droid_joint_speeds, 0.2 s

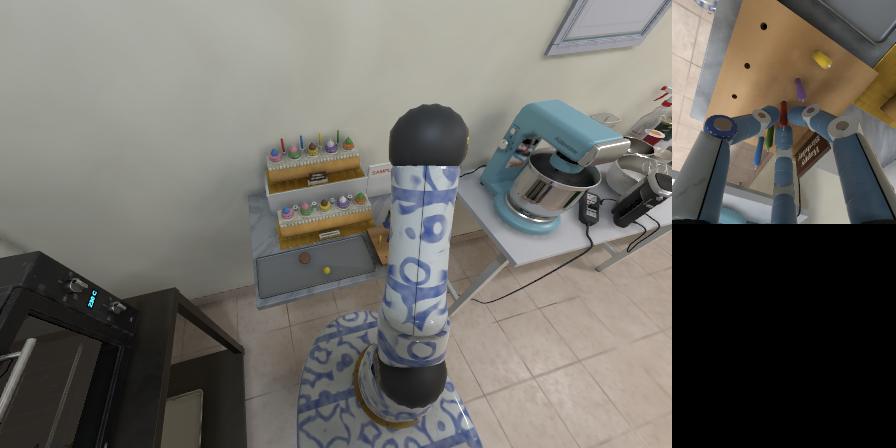R joints 11 31 -19 111 15 41 -39, 447 -190 63, -1 0 -100, 100 1 -1, 10, tips 0 -13 147, 11 7 147, -11 6 147. Torso joints 525. Base. Head -14 51. Camera 14 132 723, 61 -16 -78, -25 -97 0

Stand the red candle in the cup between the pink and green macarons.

[0.00, 0.00, 0.00, 0.00, 0.00, 0.00, 0.00, 1.00, 0.000, 0.022, 0.003, -0.018, -0.008, 0.001, 0.020, -0.012, 0.001, 0.000, 0.000, 0.000, 0.00, 0.00, 0.00]
